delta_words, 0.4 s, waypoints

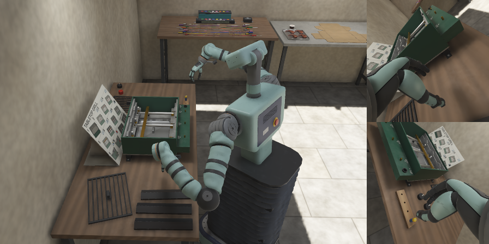R 92 964 1785, 0 100 0, -87 0 -49, 27, tips 12 20 104, 17 59 105, 3 59 105. L -98 1060 1090, -1 100 2, 24 2 -97, 67, tips 12 1 105, 18 -79 106, 4 -79 105. Base. Camera 1176, 1 59 81, 100 -1 0

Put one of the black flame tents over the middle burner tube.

R right 0 tipaway 0 close 1t500500500i500500500m500499500 L right 38 down 72 near 98 tipnear 1 cw 12 close 1t500500500i500499500m500500500 B500500500
